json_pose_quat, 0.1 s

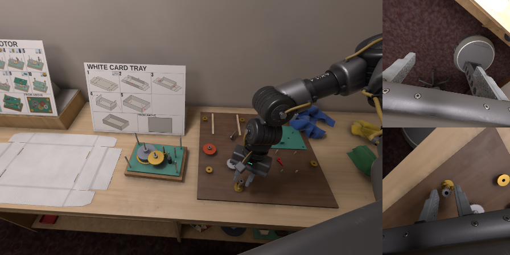R 345 -268 73, -15 15 -98, 71 71 0, 29. L 296 458 312, 0 0 -100, 0 -100 0, 110. Base. Head -17 48. Camera 126 -23 651, 64 -19 -75, -29 -96 0
{"right": {"position": [0.345, -0.268, 0.073], "rotation": [0.097, -0.381, -0.918, -0.040], "gripper": 0.029}, "left": {"position": [0.296, 0.458, 0.312], "rotation": [0.000, 1.000, 0.000, 0.000], "gripper": 0.110}, "base": [0.000, 0.000, 0.000], "head": [-0.294, 0.842]}

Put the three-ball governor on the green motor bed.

{"right": {"position": [0.345, -0.268, 0.068], "rotation": [0.096, -0.382, -0.918, -0.041]}, "left": {"position": [0.295, 0.458, 0.312]}, "head": [-0.295, 0.842]}
